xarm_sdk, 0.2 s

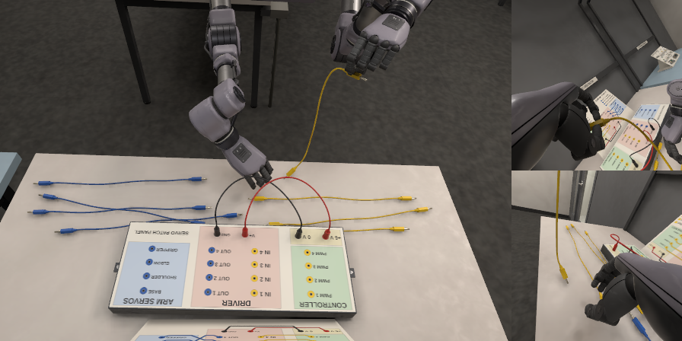R 697 -70 73, -20 22 -95, 67 74 3, 31, tips 15 24 124, 23 70 125, 5 70 125, -13 71 121, -33 71 110. L 695 107 397, 41 -34 -85, -70 48 -53, 0, tips 15 -35 108, 22 -55 111, 5 -45 64, -12 -42 57, -28 -40 51. Base. Camera 1286 -105 839, -61 3 -79, -1 100 4
right.set_servo_cartesian([697.1, -70.4, 73.1, 178.2, -17.2, 138.7])
right.set_gripper_position(275)
right.move_thumb(14.8, 24.0, 124.4)
right.move_index(22.5, 69.8, 125.2)
right.move_middle(5.0, 70.2, 125.1)
right.move_ring(-12.9, 70.5, 121.3)
right.move_little(-33.1, 71.0, 109.6)
left.set_servo_cartesian([695.0, 107.1, 397.4, -147.9, -2.7, -125.8])
left.set_gripper_position(2)
left.move_thumb(15.2, -34.7, 108.5)
left.move_index(21.5, -55.0, 110.6)
left.move_middle(5.0, -44.9, 63.9)
left.move_ring(-11.7, -42.3, 56.9)
left.move_little(-27.7, -39.8, 51.4)
base.move(0.0, 0.0, 0.0)

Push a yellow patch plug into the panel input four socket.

right.set_servo_cartesian([698.1, -67.4, 67.2, 178.1, -17.1, 138.6])
right.set_gripper_position(276)
right.move_thumb(14.8, 23.7, 124.4)
right.move_index(22.1, 69.9, 125.2)
right.move_middle(5.0, 70.3, 125.0)
right.move_ring(-13.3, 70.5, 121.3)
right.move_little(-32.9, 70.5, 109.7)
left.set_servo_cartesian([702.0, 87.0, 404.4, -147.9, -2.7, -126.8])
left.set_gripper_position(0)
left.move_thumb(19.1, -53.6, 98.4)
left.move_index(20.5, -36.0, 95.6)
left.move_middle(5.0, -44.9, 62.9)
left.move_ring(-11.7, -43.3, 55.9)
left.move_little(-27.6, -39.7, 51.8)
